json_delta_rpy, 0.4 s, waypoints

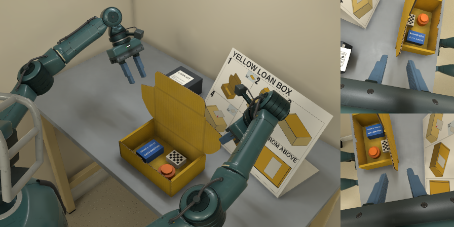R 605 -195 209, 0 53 -85, 100 0 0, 40. L 604 191 212, -1 -52 -85, -100 0 0, 40. Base. Camera -74 -626 1006, 53 52 -67, 70 -71 0

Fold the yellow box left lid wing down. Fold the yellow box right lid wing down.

{"right": {"position": {"x": -1.6, "y": 24.1, "z": -35.5}, "grip": 0.30}, "left": {"position": {"x": -0.5, "y": -23.6, "z": -36.5}, "rotation": {"roll": -0.3, "pitch": -0.1, "yaw": 0.0}, "grip": 0.31}, "base": {"forward": 0.2, "left": 0.1, "turn_left": 0.0}}
